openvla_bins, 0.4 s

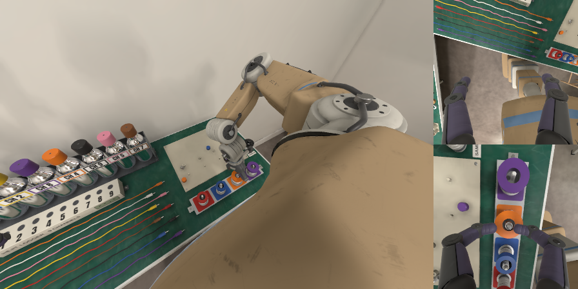R 97 127 659, 20 51 84, 55 65 -52, 26, tips 0 -23 130, 0 20 131. L -330 164 144, 0 63 77, 65 -59 48, 126, tips 0 75 146, 0 -74 147. Base. Head -49 51. Camera 664, 0 -63 -77

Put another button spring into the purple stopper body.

98 79 165 137 106 91 62 128 128 128 128 128 128 128 128 128 128 128 128 255 128 128 128 128 128 128 128 128 128 128 128
